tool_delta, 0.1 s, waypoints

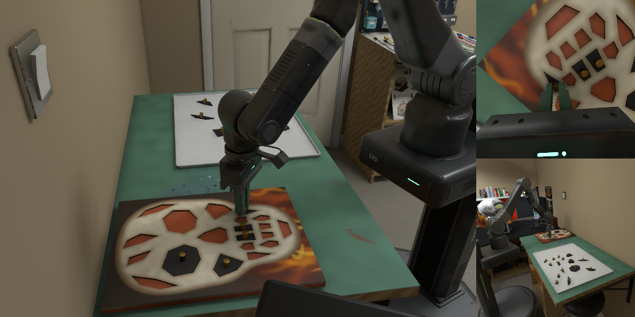R 6 540 706, 0 100 0, -42 0 -91, 10. Base. Camera 571, 0 51 86, 100 0 0

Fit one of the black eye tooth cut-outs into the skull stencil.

R500500501500500499507 B500500500
